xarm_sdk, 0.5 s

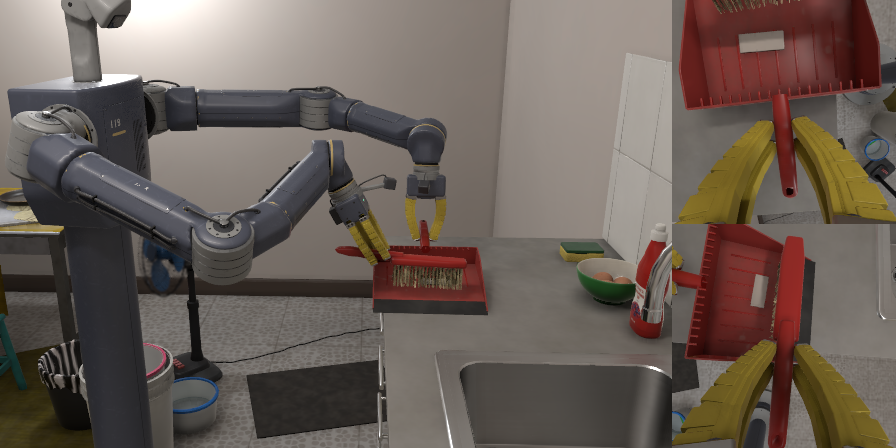R 681 -41 105, 48 5 -88, 11 -99 0, 19. L 767 160 81, 2 -18 -98, -99 -10 0, 20. Camera 824 -1392 631, -17 93 -32, 98 17 0
right.set_servo_cartesian([681.1, -41.1, 105.2, 179.8, -28.7, 6.2])
right.set_gripper_position(150)
left.set_servo_cartesian([766.6, 159.6, 80.6, -179.9, -10.6, -84.3])
left.set_gripper_position(150)

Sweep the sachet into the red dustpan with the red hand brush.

right.set_servo_cartesian([768.0, -116.2, 101.8, 179.9, -29.2, 6.2])
right.set_gripper_position(22)
left.set_servo_cartesian([786.3, 163.0, 76.3, -180.0, -14.4, -84.2])
left.set_gripper_position(19)
